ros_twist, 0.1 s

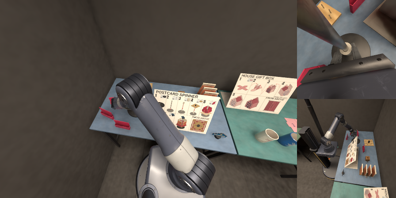R 465 347 80, 56 -33 -76, -51 -86 0, 31. Base. Head 10 53. Camera 14 168 772, 60 10 -80, 17 -99 0

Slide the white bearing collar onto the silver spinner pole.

twist: {linear: {x: 0.000, y: -0.003, z: -0.092}, angular: {x: 0.00, y: 0.00, z: 0.00}}
gripper: {position: 0.000}
cmd_vel: {linear: {x: 0.000, y: 0.000}, angular: {z: 0.00}}
head: {pan: 0.00, tilt: 0.00}
